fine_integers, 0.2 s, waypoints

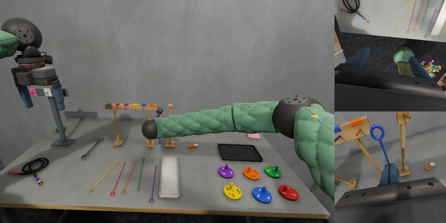R 961 204 184, 90 5 -43, 5 -100 0, 2. L 600 504 431, 0 0 -100, 0 -100 0, 110. Camera 154 22 648, 90 15 -42, 17 -99 0
96084,20423,18370,-26268,-718,-16673,246,60046,50376,43085,31403,9,-40,11000

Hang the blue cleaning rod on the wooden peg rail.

95402,28218,18324,-26206,-720,-16714,1,59989,50327,43107,31411,10,-18,11000
